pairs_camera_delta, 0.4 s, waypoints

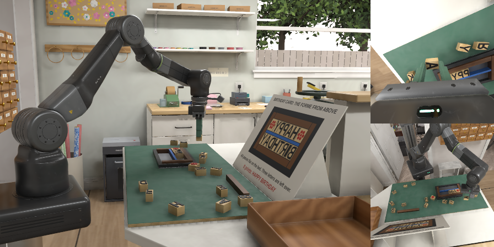R 58 40 1433, -1 99 16, -12 16 -98, 33. Camera 355, 0 -99 -16

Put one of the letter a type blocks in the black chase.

position x=-32 y=+8 z=-54 rotation rx=-0.1 ry=-42.9 rz=-6.6 grip=-8
